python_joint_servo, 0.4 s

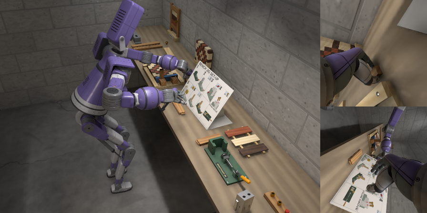R joints 99 117 -80 125 149 -38 -134, 390 -369 1026, 79 0 -61, -1 100 0, 43, tips 15 18 125, 24 76 126, 6 76 125, -10 41 66. L joints 91 13 -68 66 19 -84 37, 659 118 836, -5 46 -89, -100 3 7, 14, tips 15 -25 124, 16 -64 125, 6 -44 72, -10 -40 64. Torso joints 404. Base. Camera -183 -1583 1966, 27 76 -59, 94 -33 0
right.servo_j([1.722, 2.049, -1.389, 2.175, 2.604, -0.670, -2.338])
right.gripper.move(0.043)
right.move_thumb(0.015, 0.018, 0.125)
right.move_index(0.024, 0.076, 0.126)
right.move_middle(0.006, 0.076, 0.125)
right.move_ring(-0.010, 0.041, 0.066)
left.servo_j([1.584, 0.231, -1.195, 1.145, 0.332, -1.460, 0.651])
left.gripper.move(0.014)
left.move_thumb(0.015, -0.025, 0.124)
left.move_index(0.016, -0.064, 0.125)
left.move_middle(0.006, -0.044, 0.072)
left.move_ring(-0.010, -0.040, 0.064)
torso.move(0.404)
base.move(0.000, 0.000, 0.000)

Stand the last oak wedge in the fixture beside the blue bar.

right.servo_j([1.722, 2.050, -1.388, 2.176, 2.604, -0.670, -2.338])
right.move_thumb(0.015, 0.017, 0.125)
left.servo_j([1.607, 0.246, -1.172, 1.189, 0.353, -1.503, 0.634])
left.gripper.move(0.000)
left.move_thumb(0.019, -0.058, 0.111)
left.move_index(0.021, -0.033, 0.111)
left.move_middle(0.006, -0.044, 0.068)
left.move_ring(-0.010, -0.040, 0.060)
